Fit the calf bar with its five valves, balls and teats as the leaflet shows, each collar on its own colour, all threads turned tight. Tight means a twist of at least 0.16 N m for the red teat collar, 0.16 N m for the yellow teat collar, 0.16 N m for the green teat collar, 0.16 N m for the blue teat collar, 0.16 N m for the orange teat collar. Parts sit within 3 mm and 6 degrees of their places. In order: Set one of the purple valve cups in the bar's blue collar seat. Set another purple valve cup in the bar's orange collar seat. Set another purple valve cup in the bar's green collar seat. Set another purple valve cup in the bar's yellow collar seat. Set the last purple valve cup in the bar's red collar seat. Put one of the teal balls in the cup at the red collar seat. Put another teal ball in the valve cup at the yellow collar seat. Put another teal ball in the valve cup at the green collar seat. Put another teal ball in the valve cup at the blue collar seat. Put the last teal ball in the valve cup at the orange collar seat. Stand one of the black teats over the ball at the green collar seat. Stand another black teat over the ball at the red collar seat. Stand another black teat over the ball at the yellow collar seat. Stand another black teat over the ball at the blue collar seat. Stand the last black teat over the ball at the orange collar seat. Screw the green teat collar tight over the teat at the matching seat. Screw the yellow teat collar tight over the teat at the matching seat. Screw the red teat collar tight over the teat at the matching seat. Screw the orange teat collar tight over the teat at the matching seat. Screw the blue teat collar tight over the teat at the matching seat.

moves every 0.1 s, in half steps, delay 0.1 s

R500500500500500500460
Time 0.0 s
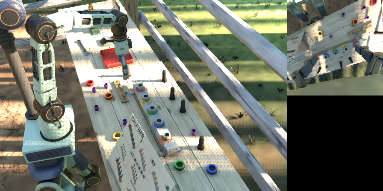C541 R463735570500600500481500598138e397645515

R492506503500500500460
R478514509500500500460
R462534517500500500460
R448558523500500500460
R440574526500500500460
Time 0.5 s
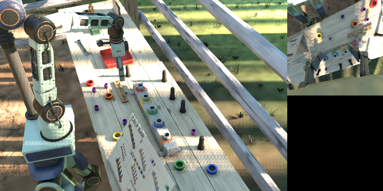C541 R456743573500600500481500598086e396645515

R438580525500500500460
R440580526500500500470
R443580525
R443580525
R443580525
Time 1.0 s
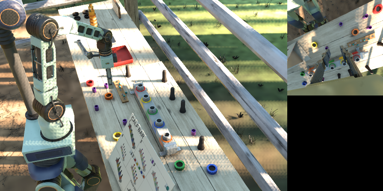C541 R441763579501600499481501598042e397645519

R443582525
R444582523
R444582523
R446580522
R449578521
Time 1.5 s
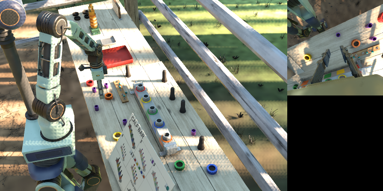C541 R425786586500600499481501598042e403649531

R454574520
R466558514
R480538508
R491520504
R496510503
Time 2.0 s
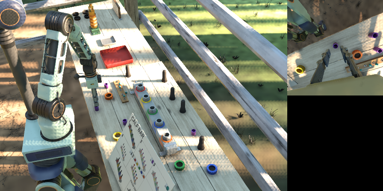C541 R416801590500600500481500598042e405656546

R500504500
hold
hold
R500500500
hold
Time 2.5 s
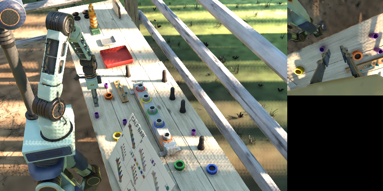C541 R416802590500600500481500598042e406657547

hold
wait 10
R502492483
R503484463
R505488437
R506498425
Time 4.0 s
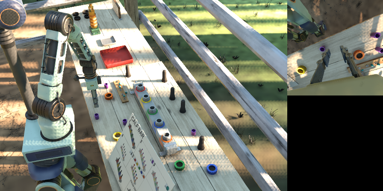C541 R416801586500600500481500598042e405655543

R506506438
R503510463
R502510483
R502508492
hold
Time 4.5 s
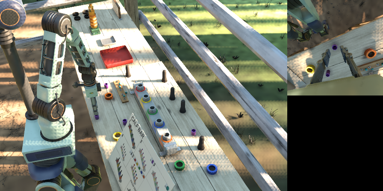C541 R417802573500600500481500598042e405652538

hold
hold
R500512500
R498524499
R498530499
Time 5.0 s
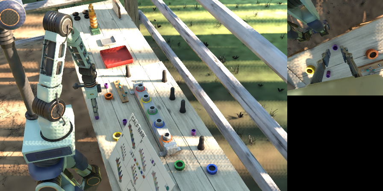C541 R417805573500600500481500598042e407654541

R500528500
R500518500
R500510500
hold
R500502500
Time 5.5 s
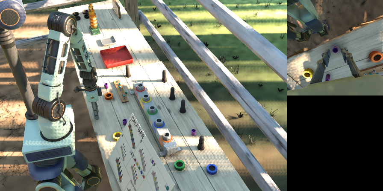C541 R417810573500600500481500598042e408656545

R500500500500500500478
hold
hold
hold
hold
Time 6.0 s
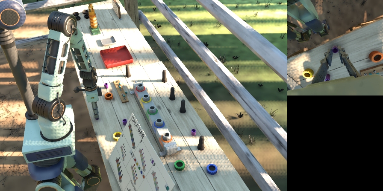C541 R417810573500600500481500598023e408657545

hold
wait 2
R511486496
R526470493
R554462482
R581462473
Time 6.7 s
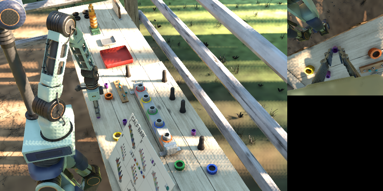C541 R424804571500600500481500598023e410654538

R592464468
R597466468
R597470468
R598472469
R598474469
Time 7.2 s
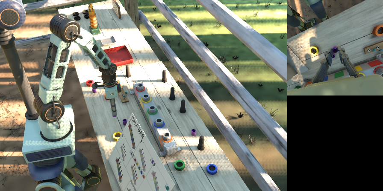C541 R447796563500600500481500598023e416652528

R601472468
R598474469500500500500
R599476467
R599476467
R599476467
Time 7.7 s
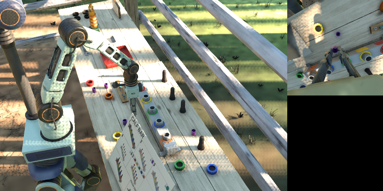C541 R474789554499600500481500598023e424654521

R601478468
R598482469
R586488472
R573492476
R548500484
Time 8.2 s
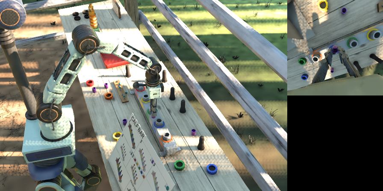C541 R500784545499600500481500598023e435660518

R524506492
R508508497
R502504501
hold
hold
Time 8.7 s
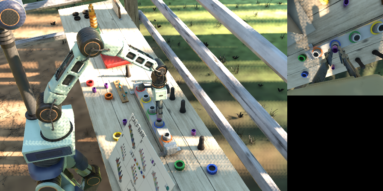C541 R505785543500600500481500598023e439663517

hold
R500504500
R502508501
R502510501
R502512501
R502512501
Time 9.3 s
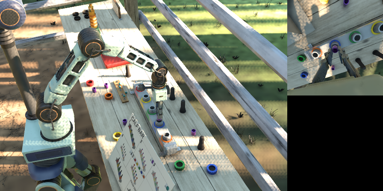C541 R505786544500600500481500598023e440663517

R500510500
R500510500
R500512500
R500512500
R500512500
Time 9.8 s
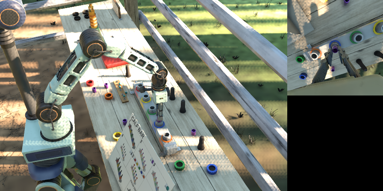C541 R506790544500600500481500598023e442665518

R500512500
R500512500
R500510500
R500510500
hold
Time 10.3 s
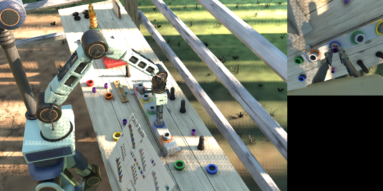C541 R505793544500600500481500598023e443666518

R502506501
hold
R500500500
hold
hold
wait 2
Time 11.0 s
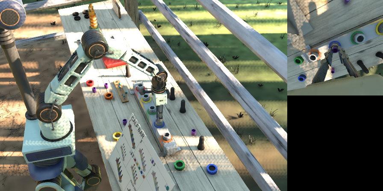C541 R505793544500600500481500598023e443666518

hold
R502500501500500500510
hold
hold
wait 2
R503484499
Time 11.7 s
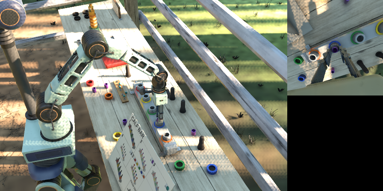C541 R506793544500600500481500598033e443666518

R508466497500500500509
R537464494
R571480489
R595506485
R602524484
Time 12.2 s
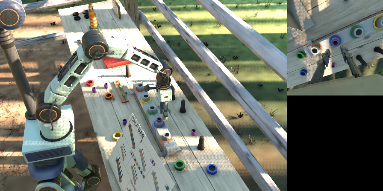C541 R516786542500600500481500598042e449671517

R604536485
R600542483
R593546484
R583546486
R563540491
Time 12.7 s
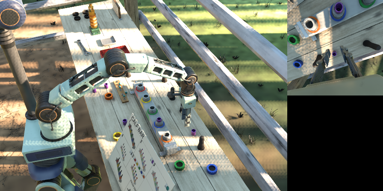C541 R541795538499600500481500598042e463691517

R538530495
R519518498
R507510499
hold
hold
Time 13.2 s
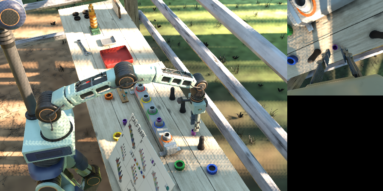C541 R550802536499600500481500598042e469705518

hold
R498514499
R498526499
R500530500
R500526500
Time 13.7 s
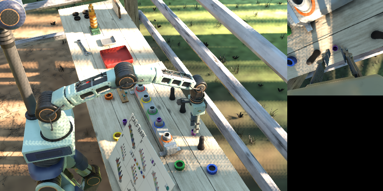C541 R550806536500600500481500598042e470707518

R500520500
R500512500
hold
hold
R500500500500500500478
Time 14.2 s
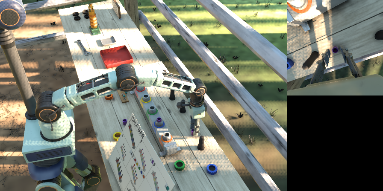C541 R550810536500600500481500598042e470708518

hold
hold
hold
hold
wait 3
R496484498
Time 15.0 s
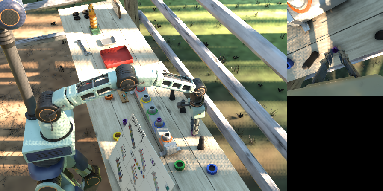C541 R550810536500600500481500598023e470708518

R487466494
R470448485
R450440475
R439436469
R433438468
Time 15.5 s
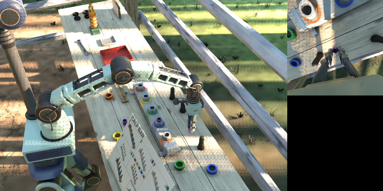C541 R544800533500600500481500598023e465694515

R429440467
R429444464
R429452464
R427460463
R437480470
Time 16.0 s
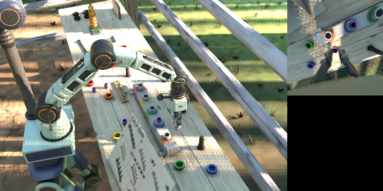C541 R523783523501600500481500598023e446667508

R452502476
R473514487
R491516496
R500512500
R502508501
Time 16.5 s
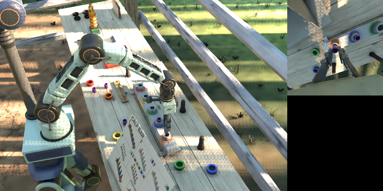C541 R514784519500600500481500598023e442664507

hold
hold
hold
R500502500
R500508500
R501512498
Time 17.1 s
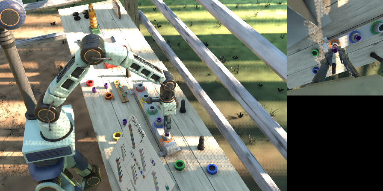C541 R514785519500600500481500598023e443665507

R501512498
R500510500
R500510500
R500512500
R500512500
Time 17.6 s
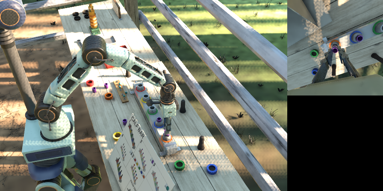C541 R514789518500600500481500598023e445666507

R500510500
R500510500
R500512500
R500512500
R500512500
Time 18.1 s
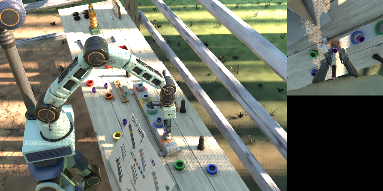C541 R514792518500600500481500598023e446667507

R500510500
R500506500
hold
hold
R500502500500500500510
hold
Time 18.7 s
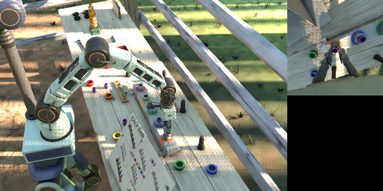C541 R514793518500600500481500598023e447668507

hold
hold
R499488502
R498470504
R481460515500500500509
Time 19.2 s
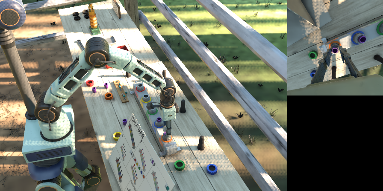C541 R514793518500600500481500598033e447668507

R451468536
R428482553
R418500560
R414512560
R413518561
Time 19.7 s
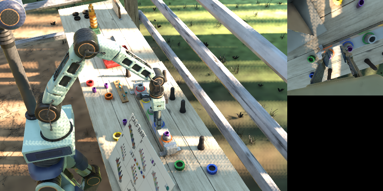C541 R500786529500600500481500598042e436659511

R416522561
R418526561
R418528560
R418530560
R420532556
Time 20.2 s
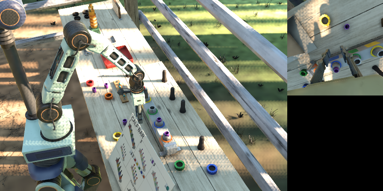C541 R477793546500600500481500598042e427655519

R426534553
R441532542
R464524527
R482516513
R493510505
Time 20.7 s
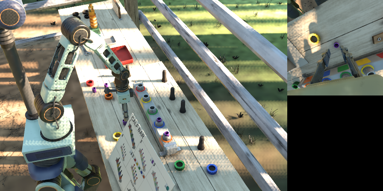C541 R460801558500600500481500598042e425656529

hold
hold
R500500500
hold
hold
R499512502
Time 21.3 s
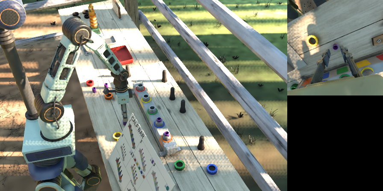C541 R459803559500600500481500598042e426657529

R498524504
R498530504
R497528501
R500518500
R500512500
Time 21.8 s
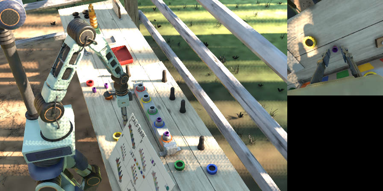C541 R458809560499600500481500598042e429660533

hold
hold
R500500500500500500478
hold
hold
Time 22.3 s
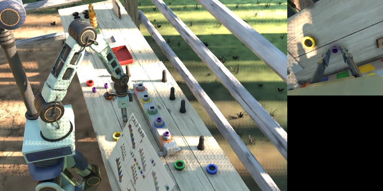C541 R458810560500600500481500598033e430661533

hold
hold
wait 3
R504484500
R513466502
R532450507
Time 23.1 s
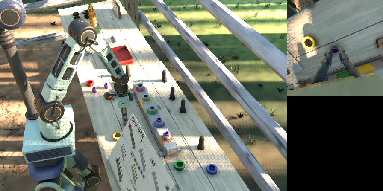C541 R459808560500600500481500598023e429659532

R552440513
R565436517
R570440517
R574444517
R576446518
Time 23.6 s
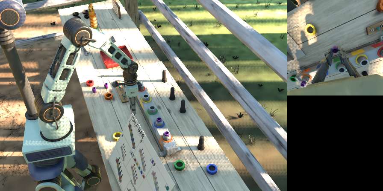C541 R475791563499600500481500598023e428657527

R580452520
R578462519e531518500
R566484515e535522502
R550504512
R529514510
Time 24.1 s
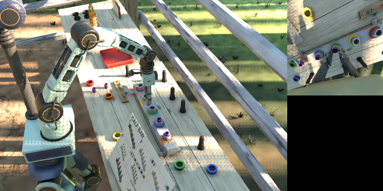C541 R493782568499600500481500598023e434661527

R510516503
R502510501
R500506500
R500504500501500498500
hold
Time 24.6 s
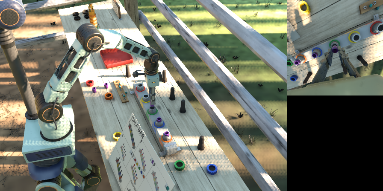C541 R497785569499600500481500598023e438664528

hold
hold
R500504500
R499510497
R499512497
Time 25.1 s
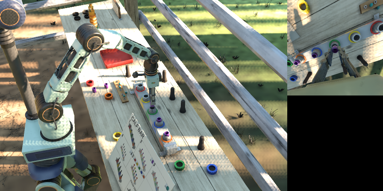C541 R497786569500600500481500598023e438664528

R501512498
R500512500
R500510500
R500510500
R500512500
